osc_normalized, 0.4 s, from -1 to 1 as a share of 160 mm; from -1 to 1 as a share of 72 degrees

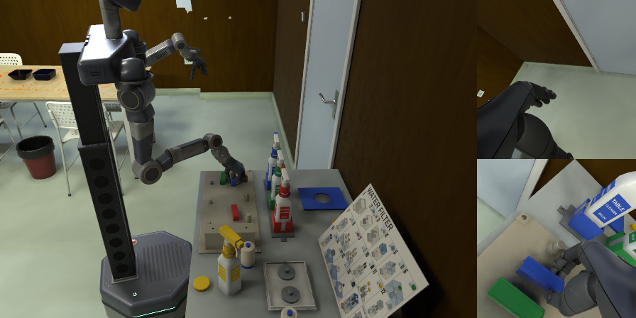R 444 -116 21, -12 3 -99, 97 -21 -12, 18, tips 15 31 124, 24 64 125, 6 64 125, -10 40 60, -21 39 55. L 412 500 313, 0 0 -100, -79 -62 0, 96, tips 15 12 123, 21 -106 124, 4 -106 125, -13 -107 122, -28 -104 102. Base. Camera 104 -1419 986, 23 82 -53, 96 -27 0

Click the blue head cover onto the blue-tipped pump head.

[0.002, 0.000, 0.387, 0.000, 0.000, 0.000, 0.93, 0.000, 0.000, 0.000, 0.000, 0.000, 0.000, 0.000, 0.000, 0.000, 0.000, 0.005, -0.009, -0.002, 0.007, -0.012, 0.000, 0.000, 0.000, 0.000, 0.000, 0.000, -1.00, 0.000, 0.000, 0.000, 0.000, 0.000, 0.000, 0.000, 0.000, 0.000, 0.000, 0.000, 0.000, 0.000, 0.000, 0.000, 0.000, 0.000, 0.000]
